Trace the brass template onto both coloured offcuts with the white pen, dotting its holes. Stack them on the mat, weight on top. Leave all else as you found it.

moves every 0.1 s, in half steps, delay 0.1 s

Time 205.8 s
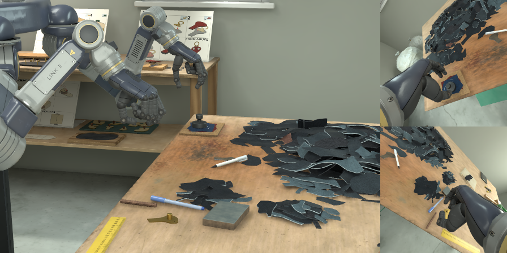C515 R471592594500600500599500488010t518529606i518565608m506543574r490540566l478539559e397592563 L498593736500600501401500511044t515483625i524424626m506424625r490460566l479460559e445606773

L493492496e501488509
hold
hold
hold
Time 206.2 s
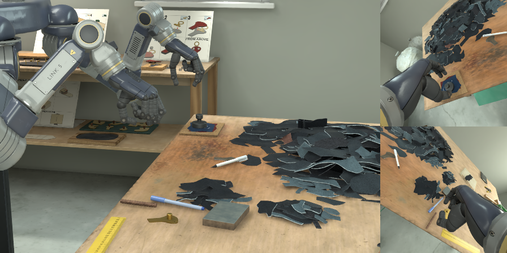C515 R471591594500600500599500488010t518529606i518565608m506543574r490540566l478539559e397592563 L496591735500600500401500511044t515483625i524424626m506424625r490460566l479460559e446603775

L498500499
hold
hold
hold
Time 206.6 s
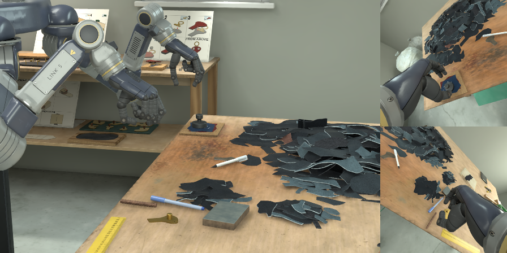C515 R471591594500600500599500488010t518529606i518565608m506543574r490540566l478539559e397592563 L496591734500600500401500511044t515483625i524424626m506424625r490460566l479460559e446603775

hold
hold
hold
hold
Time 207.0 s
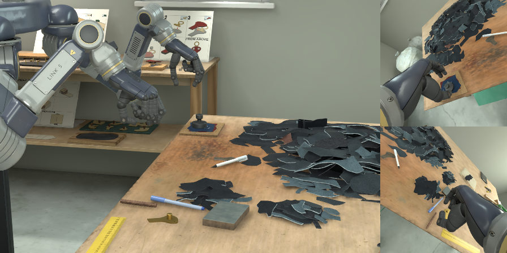C515 R471591594500600500599500488010t518529606i518565608m506543574r490540566l478539559e397592563 L496591734500600500401500512044t515483625i524424626m506424625r490460566l479460559e446603775

done
